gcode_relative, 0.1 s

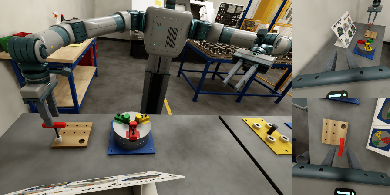R 779 -404 158, 0 0 -100, 98 21 0, 42. L 658 247 353, 61 -57 -54, -68 -73 -1, 32. Base. Camera 1147 -49 567, -83 -2 -56, -10 99 12

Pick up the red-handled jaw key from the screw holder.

T1 G91 G1 X-0.3 Y0.0 Z-7.5
